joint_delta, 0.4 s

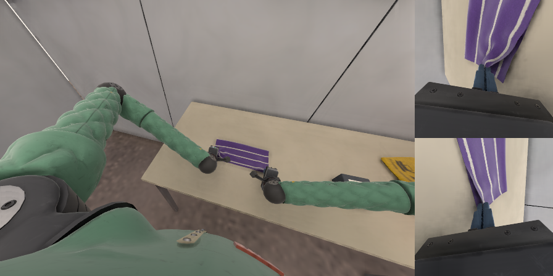R joints 71 49 -121 133 -6 -82 21, 569 -175 26, 78 0 -62, 62 0 78, 2. L joints 78 39 -125 128 1 -83 27, 611 119 28, 78 0 -62, -62 0 -78, 2. Torso joints 760. Base. Head 17 49. Camera 137 22 716, 63 20 -76, 29 -96 0

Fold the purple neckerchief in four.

R496498498499487494503501 L494499491507480486510501 T501 E499500
